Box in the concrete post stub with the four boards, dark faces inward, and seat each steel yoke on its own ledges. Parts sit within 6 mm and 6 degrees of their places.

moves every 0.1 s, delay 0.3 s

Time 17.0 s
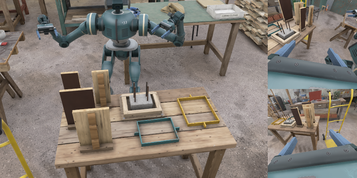C539 R341694642540528413411491456110e340742722 L537689643424543451447503585110e590731704

hold
R500498500 L500498500
R500493500e500493500 L500493500e500493500
R500485500e501485500 L500485500e500485500
R500479500e500478500 L500479500e500479500
R500474500e498475500 L500474500e502474499
R500474500e498475499 L500474500e502474499
R500477500e499477499 L500477500e501477500
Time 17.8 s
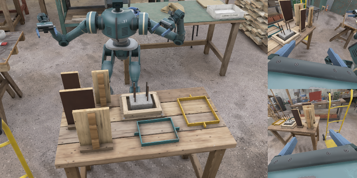C539 R341689642540528413411491456110e340739722 L537684643424543451447503585110e591727704

R500479500e500479500 L500479500e500479500
R500480500e500480500 L500480500e500480500
R500480500e500480500 L500479500e500480500
R500481500e501480500 L500480500e500481500
R500480500e501479500 L500480500e499480500
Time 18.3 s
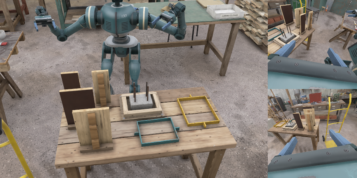C539 R341677642540528413411491456110e339726721 L537672643424543451447503585110e591715703

R500478500e500478500 L500479500e500479500
R500479500e500479500 L500479500e500479500
R500482500e501481501 L500482500e499482501
R500488500e504486501 L500488500e497488501
hold
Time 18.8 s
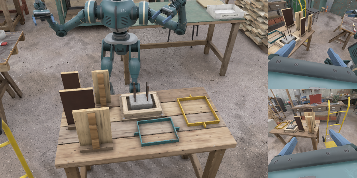C539 R341666642540528413411491456110e339715722 L537661643424543451447503585110e591704703

hold
hold
hold
hold
B501500500
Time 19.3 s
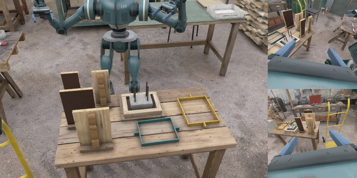C539 R341662642540528413411491456110e340710722 L537657643424543451447503585110e590699704

B506502497
B514505493
B525509487
B535512483
B545514478
B552516475
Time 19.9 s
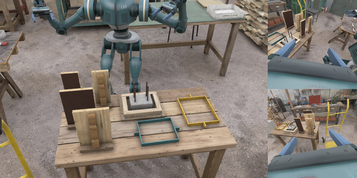C539 R341662641539528412410491457110e341710720 L537656641423543452448503585110e591698700

B558518472
B562520470
B566521468
B568521466
B567520467
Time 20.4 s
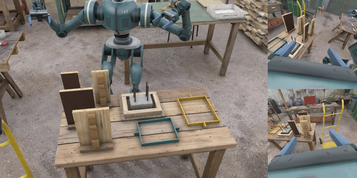C539 R339662624531528409407491465110e346710706 L535657606419543459456503590110e593698666

B565520468
B562519470
B557518472
B552516474
B544514478
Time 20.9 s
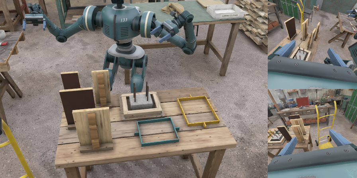C539 R336662606521528406403491475110e351710684 L528657567415543468466503594110e592698615

B535512483
B525509488
B514505492
hold
hold
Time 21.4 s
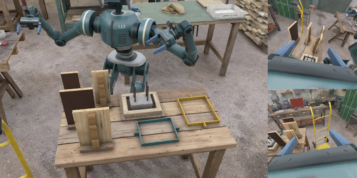C539 R331662591513528405402491484110e353710668 L519657536413543476474502597110e588698578

hold
hold
hold
hold
L496504495500500500460
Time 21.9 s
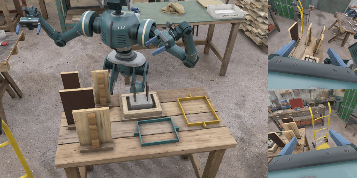C539 R331662590512528405402491485110e354710666 L518656532413543477476503597110e587698573

L493509489500501500460
L490519483499503502460
L490528480497504504460
L490536478496505507460
L490541476497506508468
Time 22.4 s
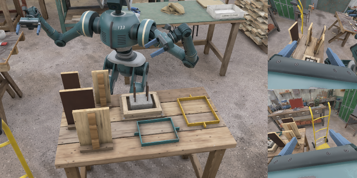C539 R330662590512528405402491485110e354710666 L516658530413543477476503597100e587699573

L488541473498505507500
L484538470499504506500
L479531467501503503500
L475526464503502500500
L472520461504500498500
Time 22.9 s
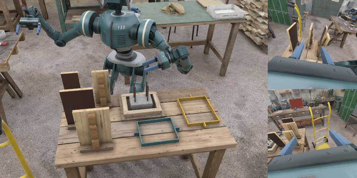C539 R331662590512528405402491485110e354710666 L510678516406530485486505599051e580712576

L471516460504499497500e483491467
L471511459504499496500e477491463
L470507458505499495500
L471502457504498494500
L472497457503498493500
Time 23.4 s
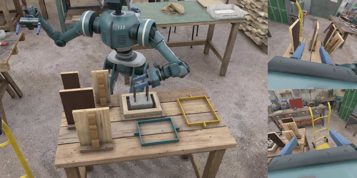C539 R331661590512528405401491485110e354710666 L495690497406532490489500599050e573711564

L473491457502498492500
L474488458501498491500
L473489460499498490500
L472493464498498490500
L471503473498499492500
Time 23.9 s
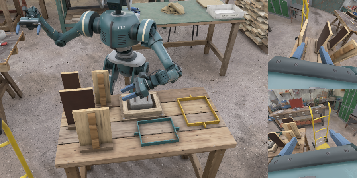C539 R331662590512528405401491485110e354710666 L480689475410543491488495599050e557703543

L473513482499499494500
L479516490
L486513494
L494507498
L498502500500500499500
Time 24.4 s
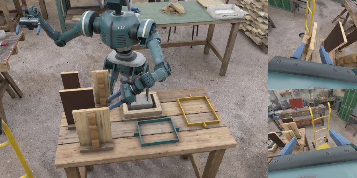C539 R330662590512528405401491485110e354710666 L465691461417555490487499599050e538690531

hold
hold
L493502500500500501500
L486505501500501501500
L478509500
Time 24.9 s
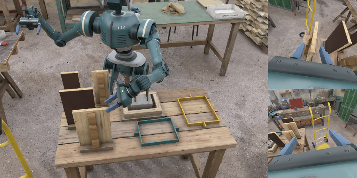C539 R330662590512528405402491485110e354710666 L462694460418556489487499599050e535691530

L476511499
L478512499
L484511498
L491506499
hold
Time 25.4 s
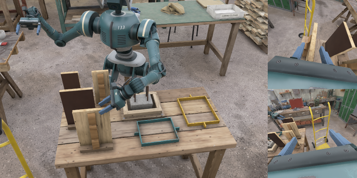C539 R330662590512528405401491485110e354710666 L454697460417556490488499599050e530691530

L500500500
L500500500500500500460
L500500500500500500460
L500500500500500500460
L500500500500500500460
hold
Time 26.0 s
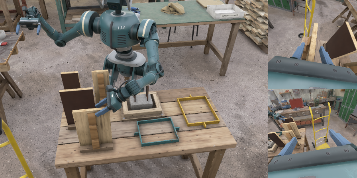C539 R330662590512528405402491485110e354710666 L450700460417556490488499599050e527692530

hold
hold
hold
hold
hold
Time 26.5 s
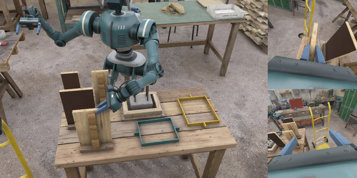C539 R330662590512528405402491485110e354710666 L450700460417556490488499599018e527692530

L500492499
L500483499
L499471500
L498463502499500501500
L498462506499501499500e495484496
L500465512500502497500
L509472523500502496500
